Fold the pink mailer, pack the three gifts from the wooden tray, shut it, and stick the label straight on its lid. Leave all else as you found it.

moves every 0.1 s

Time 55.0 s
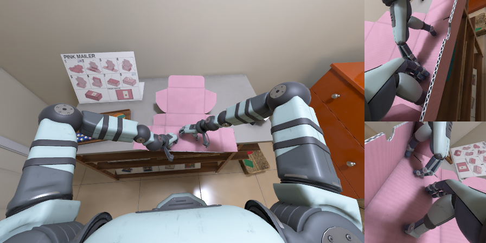C556 R509672340498600501404498528081t512492602i518589604m504590605r489590602e570568315 L486672325497600496445496416037t513484604i517436605m503434605r490434602e419577300 E496556

Rt501501500m502499501
L498507495i501496501
Lt500504501i501496501m500500501
Lt500505501i501496501
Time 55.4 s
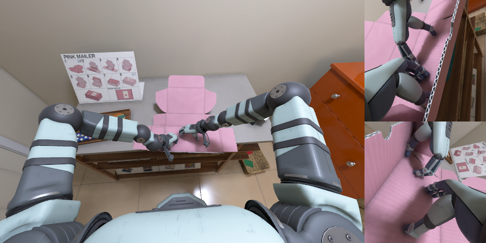C556 R509672340498600502404497528081t513492602i518589604m504589605r489590602e570568315 L486672325497600496445495416038t513485604i517435605m504434605r490434602e419577300 E496556

Rt501502501
Rm501500501 Li501496501
Lt500506500
Li501495501
Lt500506500
Lt500506500i502495500
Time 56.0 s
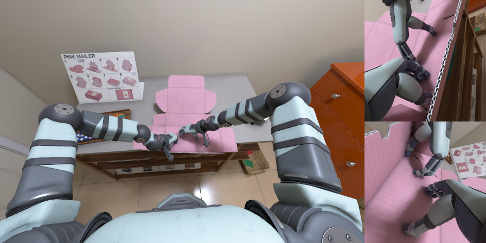C556 R509672340498600502404497528081t513492603i518589604m504589606r489590602e570568315 L486672325497600496445495416039t512486604i517436606m504434605r490434602e419577300 E496556

R500500500500500500500 Lt500507500i502494500
R503497498499500500500
R507492497t501500500
R516481496499501499500t500497500m499500499 L498507495m500500501
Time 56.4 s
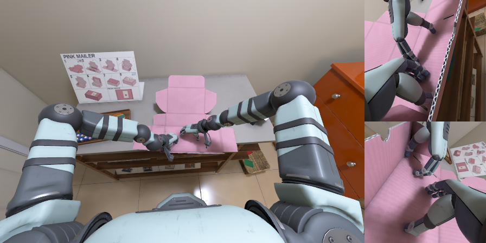C556 R510671339498600501404497528081t513494603i518589604m505589606r489590602e572566314 L486672325497600496445495417039t512487604i518435605m504435605r490434602e419577299 E496556

R525471497500504499500t499496500
R536473498500509499500 L498506495t501507500
R544482498500513500500 Li500494501
R549488498499515500500 L498507495
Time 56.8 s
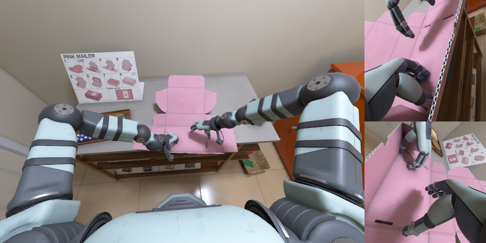C556 R527660339498600501409498541081t513490603i518589604m504589605r489590602e583557308 L486672325497600496445495417040t512487604i519434605m504435605r490434602e419577299 E496556

R550490497499515499500
R550490497499516499500e536492474
R548490499499516499500 L498507496498500501500t502507500
R546492504496516501500
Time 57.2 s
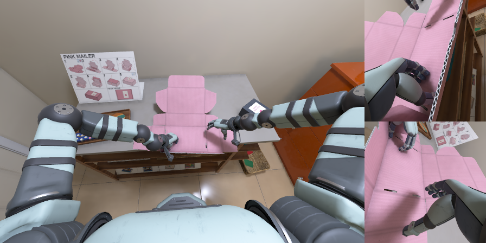C556 R547656339499600499421500561081t513490603i518589604m504589605r489590602e598553298 L486672325497600496445495417040t512487604i518434606m503435605r490434602e419577300 E496556

R542494511493516502500 Li499495500
R536497517490516504500 Lt503507501m500499501
R531498520489515505500
R529499521488515505500
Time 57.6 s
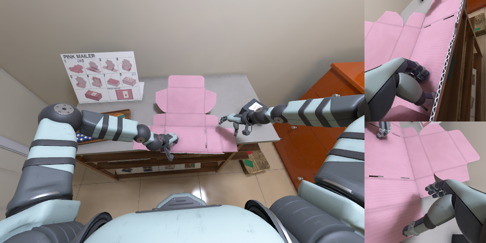C556 R562655346491599486436505577081t513490603i518589604m504589605r489590602e604553294 L486672325497600496445495417041t512487605i518433605m503435605r490434602e419577299 E496556

R528499522488515505500 L497507495
R522505527490513505500 Lt504506500m500498501
R513511532492510504500
R498519534495506502500 Li500497500
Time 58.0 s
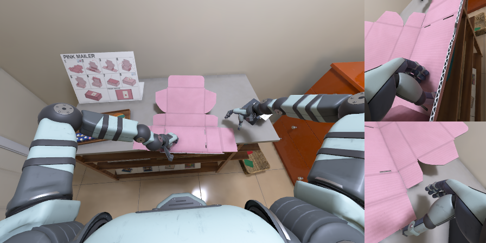C556 R569657356483595475448513585081t513490603i518589604m504589605r489590602e601559298 L485672325497600496445495417041t512487604i517433605m503435605r490434602e419577300 E496556

R484524533
R468524519 Lm500498501
R461519503 Lt505506501i500498501
R473505486505495501500 Lm500497501
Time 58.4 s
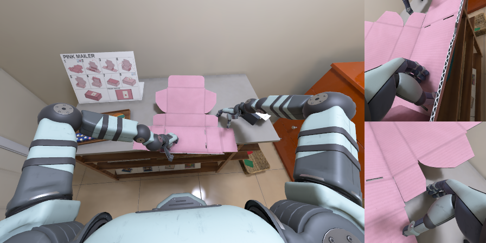C556 R558666364481595473450514586081t513490603i518589604m504590605r489590602e592569306 L486672325497600496445495417041t512487604i518433605m503435605r490434602e419577299 E496556

R492491475510489502500
R501484474512485501500 Li500499500
R498486478511483499500e513487488 Lt505506500
R493489483510483496500e506488493
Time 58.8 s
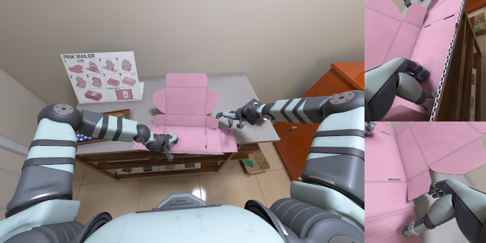C556 R556662356484598484435501576081t513490603i517590604m504590605r489590602e598563302 L485672325497600496445495417041t512487605i518433606m503435605r490434602e418577299 E496556

R488492484511484494500i502499501
R485494483512486493500
R482496482512487492500 Li499499500m500497500
R470496484511491493500i501498500 Li499500500
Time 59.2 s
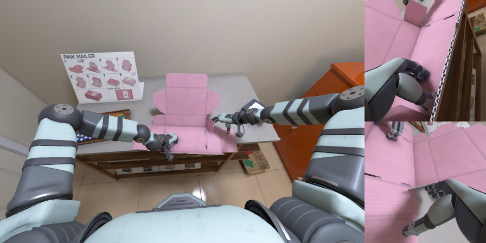C556 R550660349497600501419497559081t513490603i518589604m504590605r489590602e598558300 L485672325497600496445495417041t512487605i518433605m503434605r490434602e419577299 E496556

R458498487509496494500 Lt506506500
R456506493506499495500 Lm500497501
R462514499504500496500i501502499 Lt506505500m500498501
R474515503503500498500i500501500
